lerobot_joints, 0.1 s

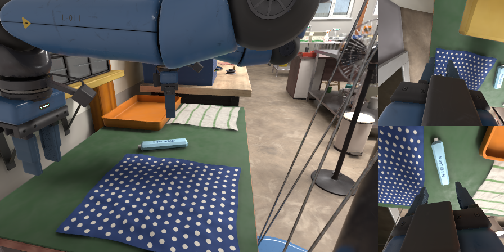R joints -2 5 99 0 -104 -8, 465 -202 902, 0 0 -100, 18 -98 0, 70. L joints -9 32 61 0 -87 -1, 645 129 921, 12 -2 -99, -16 -99 0, 32. Torso joints 781. Base. Camera 367 434 1129, 6 -91 -41, -100 -6 -1
{"right_j1.pos": -2.1, "right_j2.pos": 4.9, "right_j3.pos": 98.6, "right_j4.pos": 0.0, "right_j5.pos": -103.6, "right_j6.pos": -8.3, "right_grip.pos": 74, "left_j1.pos": -8.7, "left_j2.pos": 32.4, "left_j3.pos": 61.4, "left_j4.pos": 0.0, "left_j5.pos": -86.9, "left_j6.pos": -0.6, "left_grip.pos": 34, "t1.pos": 781.0, "forward.pos": 0.0, "left.pos": 0.0, "turn_left.pos": 0.0}

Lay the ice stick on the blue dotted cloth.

{"right_j1.pos": -2.1, "right_j2.pos": 4.9, "right_j3.pos": 98.4, "right_j4.pos": 0.0, "right_j5.pos": -103.4, "right_j6.pos": -8.3, "right_grip.pos": 74, "left_j1.pos": -8.7, "left_j2.pos": 32.5, "left_j3.pos": 61.0, "left_j4.pos": -0.1, "left_j5.pos": -86.6, "left_j6.pos": -0.6, "left_grip.pos": 34, "t1.pos": 781.0, "forward.pos": -0.1, "left.pos": -0.1, "turn_left.pos": 0.0}
